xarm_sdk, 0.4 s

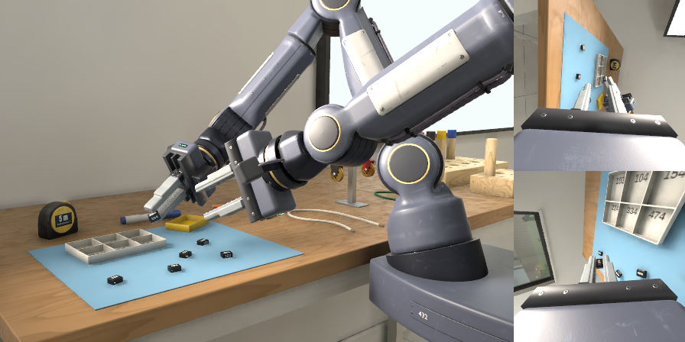R 462 -409 85, 81 21 -55, -50 -26 -83, 13. L 453 -243 130, 31 -84 -45, 8 -45 89, 32. Camera 807 372 280, -57 -81 -15, -82 58 0
right.set_servo_cartesian([462.1, -409.2, 84.8, -123.8, -6.0, -71.6])
right.set_gripper_position(100)
left.set_servo_cartesian([452.5, -242.6, 130.2, 116.6, -4.3, 18.1])
left.set_gripper_position(245)

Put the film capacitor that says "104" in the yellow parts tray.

right.set_servo_cartesian([442.1, -406.9, 91.9, -121.9, 9.6, -80.4])
right.set_gripper_position(71)
left.set_servo_cartesian([460.3, -305.2, 111.0, 119.5, 11.2, 21.0])
